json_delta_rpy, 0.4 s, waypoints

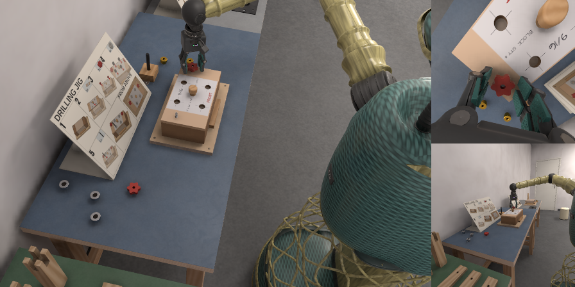R 655 -487 133, 0 0 -100, 93 36 0, 54. Base. Camera 560 636 1115, -2 -61 -79, -99 -7 7

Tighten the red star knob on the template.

{"arm": {"position": {"x": 0.1, "y": 0.1, "z": -0.1}, "rotation": {"roll": 0.1, "pitch": 0.0, "yaw": 45.7}}}
